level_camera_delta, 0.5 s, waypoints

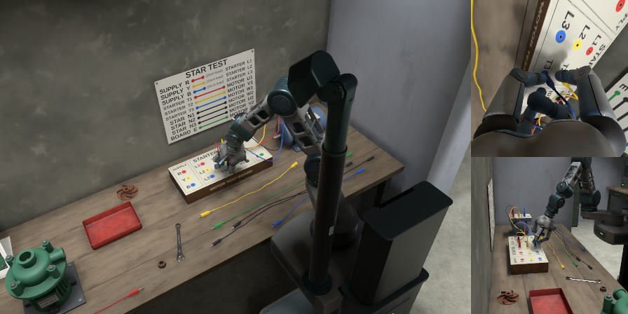R -102 1145 1237, -18 89 41, -9 -43 90, 0, tips 0 -20 157, 28 0 158, 0 -23 98, -23 0 158. Base. Camera 2006, -4 67 74, 100 7 0

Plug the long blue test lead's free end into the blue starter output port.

R496494500501503485500t500500500i501500499m500499500r501500499 B500500500
